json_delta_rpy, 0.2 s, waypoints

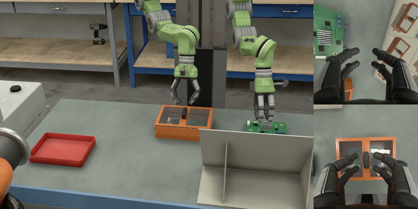R 474 1 139, 36 0 -93, 0 -100 0, 34, tips 18 -25 146, 18 25 147, -18 25 147, -18 -25 147. L 555 308 136, 35 8 -93, 92 16 35, 28, tips 18 22 147, 18 -22 147, -18 -22 147, -18 22 147. Base. Camera 1821 212 917, -84 -20 -50, -21 98 -5

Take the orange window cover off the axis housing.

{"right": {"position": {"x": -0.5, "y": -0.1, "z": -28.0}, "rotation": {"roll": 0.3, "pitch": 2.4, "yaw": 0.0}, "index": {"index_x": 0.0, "index_y": 0.2, "index_z": 0.1}, "middle": {"middle_x": 0.0, "middle_y": 0.2, "middle_z": 0.1}, "ring": {"ring_x": 0.0, "ring_y": -0.2, "ring_z": 0.1}}, "left": {"position": {"x": 0.8, "y": 0.2, "z": 0.4}, "grip": 0.22, "index": {"index_x": 0.0, "index_y": 0.8, "index_z": -0.1}, "ring": {"ring_x": 0.0, "ring_y": 0.1, "ring_z": 0.1}}}
